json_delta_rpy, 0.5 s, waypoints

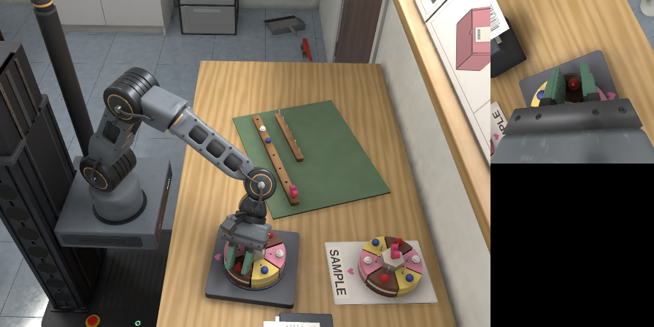R 428 -309 83, -22 -67 -70, -95 31 0, 27. Base. Camera 467 -886 1002, -3 70 -72, 100 4 0

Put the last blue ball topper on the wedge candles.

{"arm": {"position": {"x": 2.9, "y": 9.9, "z": 29.8}, "rotation": {"roll": 0.5, "pitch": -0.5, "yaw": 0.5}}, "base": {"forward": 0.1, "left": 0.0, "turn_left": 0.0}}
